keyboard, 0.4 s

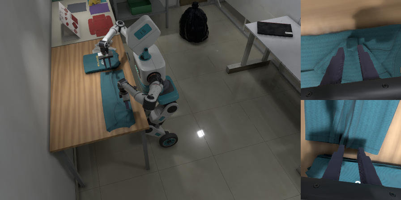R -472 1496 1737, -1 100 0, -97 -1 -25, 30. L -266 1506 1263, 0 100 0, 25 0 -97, 30. Base. Camera 1580, -4 75 66, 100 5 0

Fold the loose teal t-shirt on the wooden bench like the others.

L> a1 f31 s4 z14
